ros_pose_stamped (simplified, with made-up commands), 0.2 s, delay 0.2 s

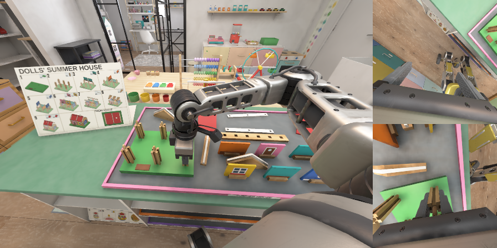R 337 -136 69, -1 0 -100, -88 48 0, 21. L 243 323 318, 0 0 -100, 0 -100 0, 110. Base. Head -25 42. Camera 116 -35 439, 67 -32 -67, -42 -91 0
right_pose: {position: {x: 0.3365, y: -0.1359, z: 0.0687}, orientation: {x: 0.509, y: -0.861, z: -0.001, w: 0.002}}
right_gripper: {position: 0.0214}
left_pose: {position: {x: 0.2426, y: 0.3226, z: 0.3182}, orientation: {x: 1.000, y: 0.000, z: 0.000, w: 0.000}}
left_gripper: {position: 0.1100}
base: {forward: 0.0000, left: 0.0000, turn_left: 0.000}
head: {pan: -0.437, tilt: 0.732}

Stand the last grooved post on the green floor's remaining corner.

right_pose: {position: {x: 0.3365, y: -0.1359, z: 0.0670}, orientation: {x: 0.509, y: -0.861, z: -0.001, w: 0.002}}
right_gripper: {position: 0.0364}
